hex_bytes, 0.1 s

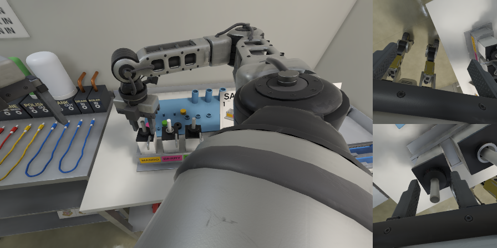R -135 366 337, 0 100 0, 98 0 -21, 48. L -272 204 162, 0 100 0, 49 0 87, 110. Base. Head -61 46. Camera 538, 0 72 70, 100 0 0

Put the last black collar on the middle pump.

8318167C38067FE7478F5800800800800800800000800800800800800
